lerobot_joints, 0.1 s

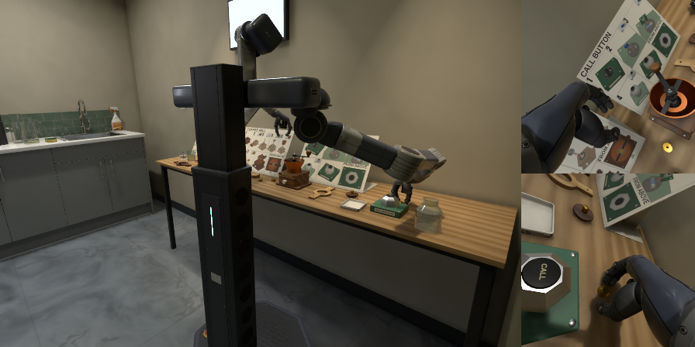R joints 64 68 -83 49 106 -69 -76, 537 -427 19, 0 1 -100, 62 78 0, 36, tips 15 21 124, 23 72 126, 6 72 125, -10 40 66, -21 39 60. L joints 30 72 -33 69 59 -96 -23, 613 219 264, 0 0 -100, -76 65 0, 36, tips 15 -21 124, 23 -72 126, 7 -72 125, -10 -40 66, -21 -39 59. Torso joints 539. Base. Camera -741 -614 473, 78 57 -27, 59 -81 -3
{"right_j1.pos": 64.4, "right_j2.pos": 68.2, "right_j3.pos": -83.0, "right_j4.pos": 49.4, "right_j5.pos": 105.5, "right_j6.pos": -68.6, "right_j7.pos": -76.0, "right_grip.pos": 37, "right_thumb_x.pos": 15.3, "right_thumb_y.pos": 21.3, "right_thumb_z.pos": 124.0, "right_index_x.pos": 23.4, "right_index_y.pos": 72.0, "right_index_z.pos": 125.6, "right_middle_x.pos": 6.4, "right_middle_y.pos": 71.9, "right_middle_z.pos": 125.0, "right_ring_x.pos": -9.9, "right_ring_y.pos": 39.9, "right_ring_z.pos": 66.2, "right_little_x.pos": -21.3, "right_little_y.pos": 39.1, "right_little_z.pos": 59.8, "left_j1.pos": 30.3, "left_j2.pos": 71.8, "left_j3.pos": -32.9, "left_j4.pos": 69.4, "left_j5.pos": 59.3, "left_j6.pos": -95.6, "left_j7.pos": -22.7, "left_grip.pos": 37, "left_thumb_x.pos": 15.1, "left_thumb_y.pos": -21.2, "left_thumb_z.pos": 124.4, "left_index_x.pos": 23.2, "left_index_y.pos": -71.9, "left_index_z.pos": 125.6, "left_middle_x.pos": 6.6, "left_middle_y.pos": -71.9, "left_middle_z.pos": 125.1, "left_ring_x.pos": -10.2, "left_ring_y.pos": -40.1, "left_ring_z.pos": 66.2, "left_little_x.pos": -21.0, "left_little_y.pos": -38.6, "left_little_z.pos": 59.3, "t1.pos": 539.4, "forward.pos": 0.0, "left.pos": 0.0, "turn_left.pos": 0.0}

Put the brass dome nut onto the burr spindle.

{"right_j1.pos": 64.3, "right_j2.pos": 67.9, "right_j3.pos": -82.9, "right_j4.pos": 49.1, "right_j5.pos": 105.3, "right_j6.pos": -68.3, "right_j7.pos": -76.4, "right_grip.pos": 38, "right_thumb_x.pos": 15.4, "right_thumb_y.pos": 21.1, "right_thumb_z.pos": 124.0, "right_index_x.pos": 23.4, "right_index_y.pos": 72.1, "right_index_z.pos": 125.7, "right_middle_x.pos": 6.4, "right_middle_y.pos": 72.1, "right_middle_z.pos": 125.1, "right_ring_x.pos": -10.0, "right_ring_y.pos": 40.0, "right_ring_z.pos": 66.7, "right_little_x.pos": -21.0, "right_little_y.pos": 39.1, "right_little_z.pos": 59.9, "left_j1.pos": 30.3, "left_j2.pos": 71.8, "left_j3.pos": -32.9, "left_j4.pos": 69.4, "left_j5.pos": 59.3, "left_j6.pos": -95.6, "left_j7.pos": -22.7, "left_grip.pos": 37, "left_thumb_x.pos": 15.2, "left_thumb_y.pos": -20.9, "left_thumb_z.pos": 124.3, "left_index_x.pos": 22.9, "left_index_y.pos": -72.2, "left_index_z.pos": 125.5, "left_middle_x.pos": 6.6, "left_middle_y.pos": -71.6, "left_middle_z.pos": 125.1, "left_ring_x.pos": -10.1, "left_ring_y.pos": -40.2, "left_ring_z.pos": 66.4, "left_little_x.pos": -21.1, "left_little_y.pos": -39.2, "left_little_z.pos": 59.2, "t1.pos": 539.4, "forward.pos": 0.2, "left.pos": 0.0, "turn_left.pos": 0.0}
